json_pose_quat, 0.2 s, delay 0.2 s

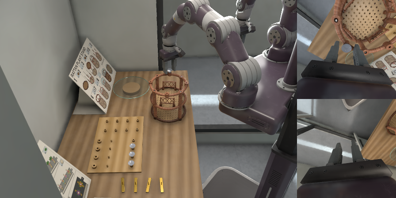R 290 -274 308, 0 0 -100, 34 94 1, 29. L 521 4 214, 0 0 -100, 32 95 0, 42. Base. Camera -238 949 1010, 54 -55 -63, -74 -67 -5
{"right": {"position": [0.290, -0.274, 0.308], "rotation": [0.001, 0.173, 0.985, 0.002], "gripper": 0.029}, "left": {"position": [0.521, 0.004, 0.214], "rotation": [0.001, -0.163, -0.987, -0.001], "gripper": 0.042}, "base": [0.000, 0.000, 0.000]}

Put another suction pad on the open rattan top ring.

{"right": {"rotation": [0.002, 0.173, 0.985, 0.002]}, "left": {"position": [0.521, 0.005, 0.225]}, "base": [0.000, 0.000, 0.001]}
